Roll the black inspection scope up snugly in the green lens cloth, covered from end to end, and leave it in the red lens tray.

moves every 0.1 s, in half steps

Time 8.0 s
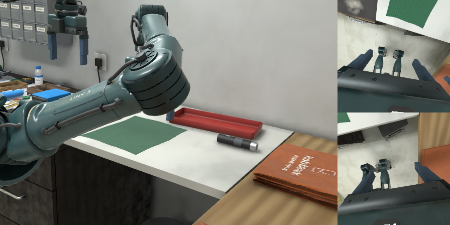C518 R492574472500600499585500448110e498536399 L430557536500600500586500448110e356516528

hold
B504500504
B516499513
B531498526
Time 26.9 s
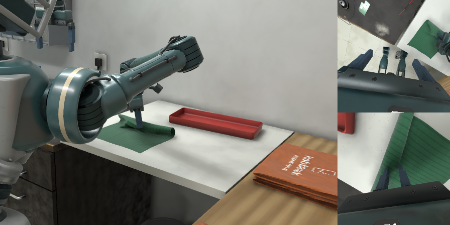C518 R478622585513597520511518402029e514544518 L407557587500600500596500473110e338516560

R499476498
R525468539
R544474565
R536490550
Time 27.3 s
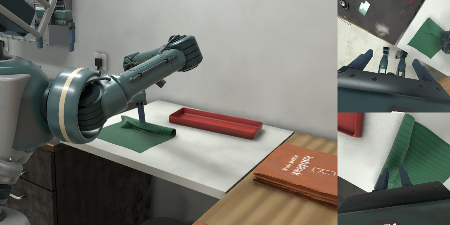C518 R481618589512598518511517402029e513544519 L407557587500600500596500473110e338516559

hold
hold
hold
R494502491481500513500
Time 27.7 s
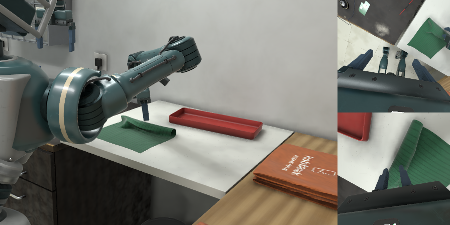C518 R484617593512598518511517402029e512544520 L407557587500600500596500473110e338515559

R487500481460500527500
R481500474450500536500
R481502474453500533500
R485518483471500522500
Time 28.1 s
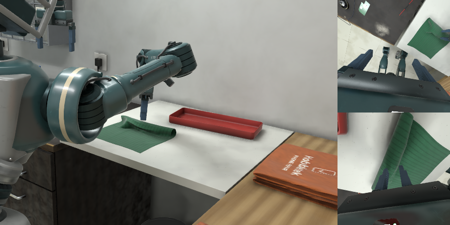C518 R481617589491599487511488401029e510550526 L407557587500600500596500473110e338515560

R495532497
R513528517498500501500e488512516
R529518538501500498500
R538520548505500495500
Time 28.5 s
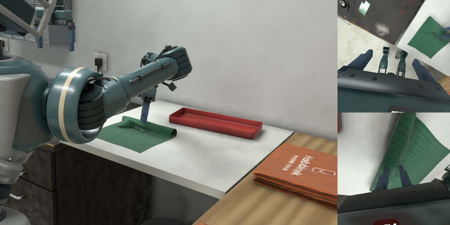C518 R482620592487598483511484402029e507553530 L407557587500600501596500473110e338515560

R540518549511500489500
R540514549522500482497
R537514546529500478496
R514514515533500475500
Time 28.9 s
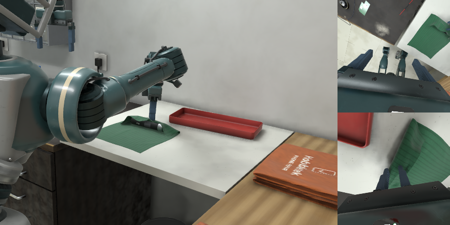C518 R489621601495600493510494401026e505553532 L407557587500600500596500473110e338515560

R488514478535500474503
R474518455530500480500
R468524451521500486500
R471526452513500493500e516482473
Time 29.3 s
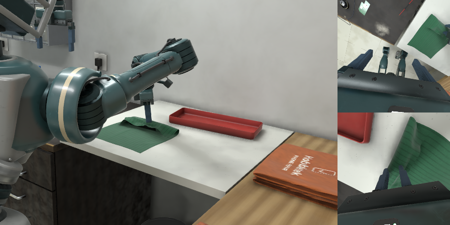C518 R485620596512598516511515402028e511546522 L407557587500600500596500473110e338515560

R469526452e511488480
R468524451501500502497e509492485
R469522454
R482502472
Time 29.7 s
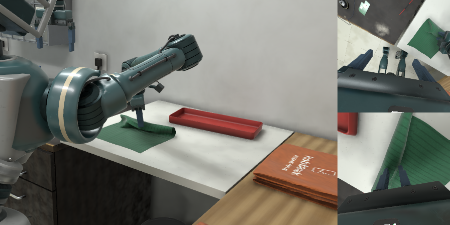C518 R479622586512597520511519402026e513543518 L407557587500600500596500473110e338515560

R501480498
R529470540
R547474566
R537490552
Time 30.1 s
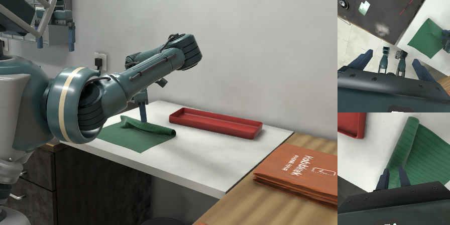C518 R482618591512598519511517402026e512543519 L407557587500600500596500473110e338515560

R514498521500500500503
R501498502
hold
hold
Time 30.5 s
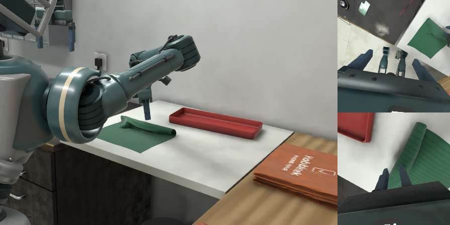C518 R485617595512598518511517402029e512544521 L407557587500600500596500473110e338515560

hold
R506516507
R507532511
R494530493
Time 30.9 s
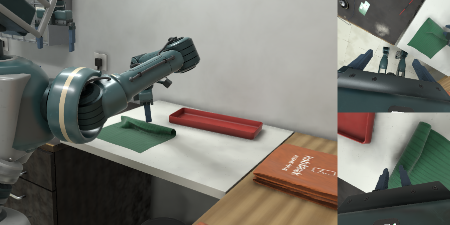C518 R486619597512597519511517402029e512545521 L407557587500600500596500473110e338515560

R477518467
R469522452e507490486
R465526447
R466528449498500501500
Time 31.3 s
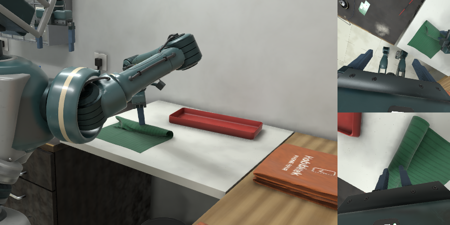C518 R480620589512597519511518402029e513543519 L407557587500600500596500473110e338515560

R468528451
R469520452
R468520451496500501497
R480502470
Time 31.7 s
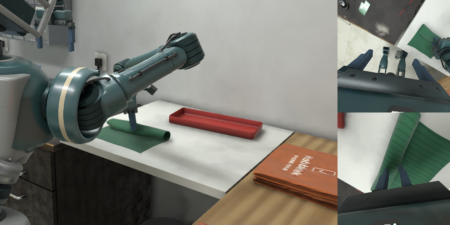C518 R473622578512597519511518402027e514541516 L407557587500600500596500473110e338515560

R499480496
R526472535
R543476559e491500513
R533490547
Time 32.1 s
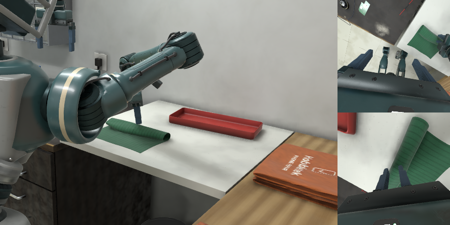C518 R478617584512598518511516402027e513541517 L407557587500600500596500473110e338515560

hold
hold
R500500500
R501504502
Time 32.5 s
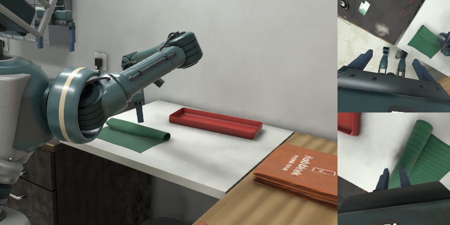C518 R479617587512598518511516402027e513541517 L407557587500600500596500473110e338515560

R501516502
R499530498
R490528484
R476520465
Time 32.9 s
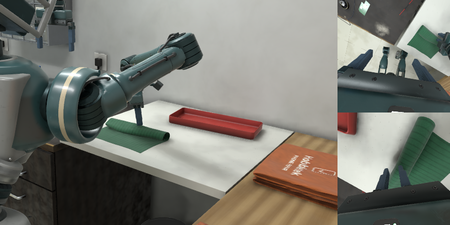C518 R478619585512598518511517402026e513542518 L407557587500600500596500473110e338515560

R472524456500500500503
R471524454500500500503
R471524454
R472520456e499494496
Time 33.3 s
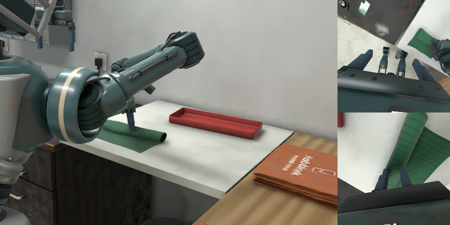C518 R472621576513597519511518402030e514541516 L407557587500600500596500473110e338515560

R468522451496500501497
R472520456496500501500
R485500473
R501480498
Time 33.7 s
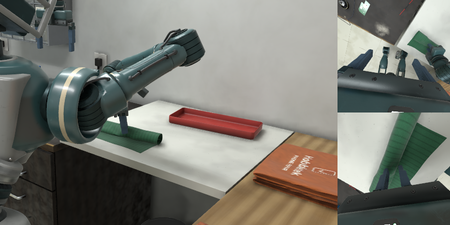C518 R467621569512597519511517402027e514539514 L407557587500600500596500473110e338515560

R524472535
R541480560
R536506550
R516526523e495508514
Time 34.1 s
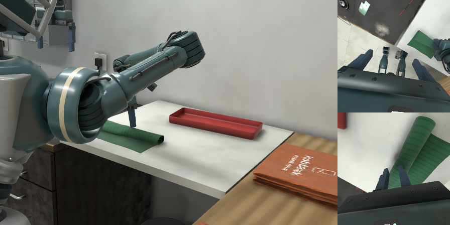C518 R473618578512598518511517402027e514540515 L407557587500600500596500473110e338515560

R491526488
R476522465
R469524454500500500503
R469526452
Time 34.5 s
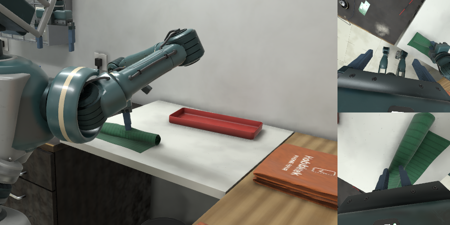C518 R469620572513597519511517402029e514539515 L407557587500600500596500473110e338515560

R469526452
R471526452499500502497
R469522454
R471522452
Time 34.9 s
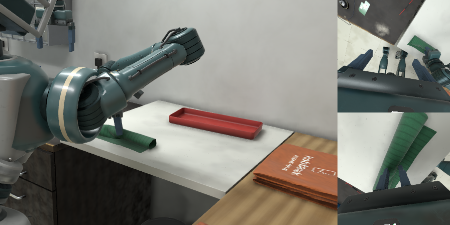C518 R463621563512597520511518402026e514538514 L407557587500600500596500473110e338515560

R482504472e492488500
R499482496
R526474535
R543480559500500500503
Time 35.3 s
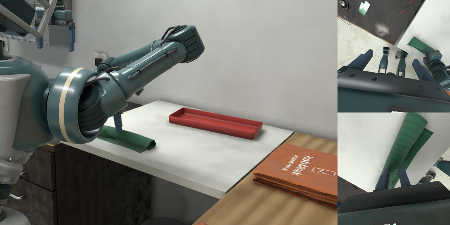C518 R465618565512598518511517402026e513536513 L407557587500600500596500473110e338516560

R536506548
R516526521
R493526487
R479522466
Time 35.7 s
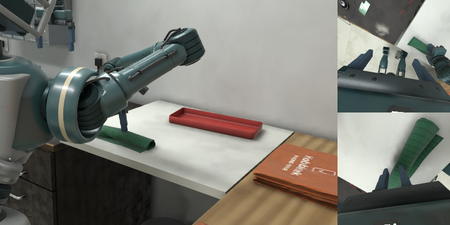C518 R467619569512597519511517402028e514538514 L407557587500600501596500473110e338515560

R471526454
R469528452e491494506
R469526454
R469522454500500500497
